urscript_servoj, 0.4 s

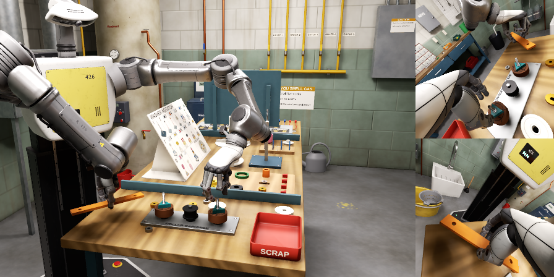R joints 101 38 -128 100 -31 55 48, 425 -79 854, 0 0 -100, -98 20 0, 23, tips 15 31 134, 26 69 135, 7 70 135, -11 47 60. L joints 83 53 -105 74 -31 46 98, 667 146 887, 0 0 -100, -5 100 0, 43, tips 14 -21 134, 25 -80 136, 7 -80 135, -11 -43 72. Torso joints 689. Base. Camera 1366 -557 1324, -70 67 -26, 69 72 -1
servoj([1.7683, 0.6574, -2.2390, 1.7502, -0.5387, 0.9674, 0.8412]) # right
rq_move(199) # right
set_thumb([0.015, 0.031, 0.134]) # right
set_index([0.026, 0.069, 0.135]) # right
set_middle([0.007, 0.070, 0.135]) # right
set_ring([-0.011, 0.047, 0.060]) # right
servoj([1.4572, 0.9221, -1.8351, 1.2867, -0.5397, 0.7984, 1.7086]) # left
rq_move(149) # left
set_thumb([0.014, -0.021, 0.134]) # left
set_index([0.025, -0.080, 0.136]) # left
set_middle([0.007, -0.080, 0.135]) # left
set_ring([-0.011, -0.043, 0.072]) # left
set_torso([0.689])
set_base([0.000, 0.000, 0.0000])

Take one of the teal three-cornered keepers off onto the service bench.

servoj([1.7690, 0.6580, -2.2390, 1.7514, -0.5388, 0.9672, 0.8417]) # right
rq_move(235) # right
set_thumb([0.017, 0.050, 0.128]) # right
set_index([0.025, 0.059, 0.132]) # right
set_middle([0.006, 0.060, 0.131]) # right
set_ring([-0.011, 0.046, 0.061]) # right
servoj([1.3922, 0.8845, -1.8299, 1.2473, -0.5393, 0.7634, 1.6667]) # left
rq_move(204) # left
set_thumb([0.016, -0.033, 0.134]) # left
set_index([0.025, -0.067, 0.136]) # left
set_middle([0.007, -0.068, 0.135]) # left
set_base([0.000, 0.000, -0.0001])
